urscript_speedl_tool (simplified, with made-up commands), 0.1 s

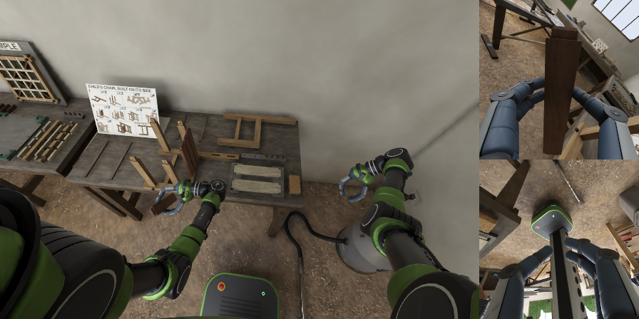R 467 807 368, -29 85 -43, 76 -6 -64, 18, tips 0 -18 146, 12 17 146, -12 17 146. L -320 788 318, -85 33 -41, -53 -52 67, 35, tips 0 26 144, 12 -27 146, -12 -27 146. Base. Head 8 55. Camera 1770, 0 82 57, 100 0 0

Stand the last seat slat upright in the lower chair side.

right: speedl(in_tool([0.000, 0.000, 0.000, 0.00, 0.00, 0.00]), a=5)
right: rq_move(218)
right: set_thumb([0.000, 0.000, 0.000])
right: set_index([0.000, 0.000, 0.000])
right: set_middle([0.000, 0.000, 0.000])
left: speedl(in_tool([0.009, 0.066, -0.141, -0.50, 0.07, 0.45]), a=5)
left: rq_move(213)
left: set_thumb([0.000, 0.000, 0.000])
left: set_index([0.000, 0.000, 0.000])
left: set_middle([0.000, 0.000, 0.000])
set_base([0.000, 0.000, 0.00])
set_head([0.00, 0.00])
